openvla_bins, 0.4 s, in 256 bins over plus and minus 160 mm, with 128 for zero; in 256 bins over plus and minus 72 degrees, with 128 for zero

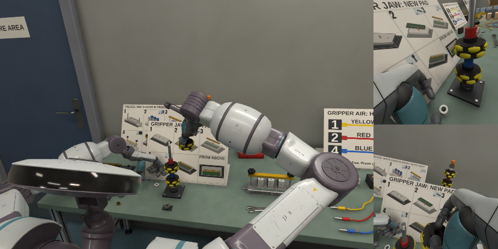R -2 68 1091, -25 82 52, 39 -40 83, 10, tips 24 35 134, 26 75 136, 9 56 78. L -164 269 1287, 28 95 10, -81 29 -50, 17, tips 24 -32 133, 26 -84 135, 9 -54 93. Base. Camera 798, -6 -91 -41

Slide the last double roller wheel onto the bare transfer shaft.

109 103 127 129 127 128 0 128 128 128 128 128 128 128 128 128 127 131 131 128 130 129 37 128 128 128 128 128 128 128 128 128 128 128 128
